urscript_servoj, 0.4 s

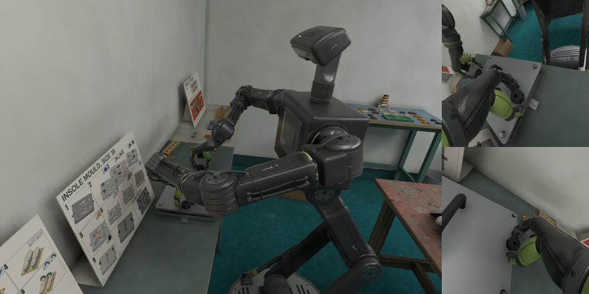R joints 66 71 -96 134 27 -81 101, 378 -299 62, -1 -1 -100, 89 -46 -1, 42, tips 15 18 124, 24 75 125, 6 75 125, -10 40 63, -22 40 56. L joints 76 11 -91 65 115 -78 -89, 439 -27 62, 1 1 -100, 75 67 1, 43, tips 15 -18 124, 24 -75 126, 7 -75 125, -10 -41 62, -21 -39 57. Torso joints 433. Base. Camera 417 799 699, -10 -89 -44, -99 9 5
servoj([1.1591, 1.2421, -1.6750, 2.3415, 0.4742, -1.4218, 1.7660]) # right
rq_move(144) # right
set_thumb([0.015, 0.018, 0.124]) # right
set_index([0.024, 0.075, 0.125]) # right
set_middle([0.006, 0.075, 0.125]) # right
set_ring([-0.010, 0.040, 0.063]) # right
set_little([-0.022, 0.040, 0.056]) # right
servoj([1.3191, 0.1852, -1.5961, 1.1408, 2.0152, -1.3603, -1.5619]) # left
rq_move(142) # left
set_thumb([0.015, -0.018, 0.124]) # left
set_index([0.024, -0.075, 0.126]) # left
set_middle([0.007, -0.075, 0.125]) # left
set_ring([-0.010, -0.041, 0.062]) # left
set_little([-0.021, -0.039, 0.057]) # left
set_torso([0.433])
set_base([0.000, 0.000, 0.0000])

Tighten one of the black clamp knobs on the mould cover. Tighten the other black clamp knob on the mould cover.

servoj([1.2102, 1.4649, -1.7190, 2.2504, 0.6839, -0.7292, 0.8877]) # right
set_ring([-0.010, 0.041, 0.066]) # right
set_little([-0.021, 0.039, 0.059]) # right
servoj([1.3688, 0.4135, -1.7168, 1.5429, 1.8003, -0.8051, -0.7127]) # left
rq_move(146) # left
set_thumb([0.015, -0.019, 0.125]) # left
set_index([0.024, -0.076, 0.125]) # left
set_middle([0.006, -0.075, 0.125]) # left
set_ring([-0.010, -0.041, 0.065]) # left
set_little([-0.021, -0.039, 0.060]) # left
set_base([0.000, 0.000, -0.0003])
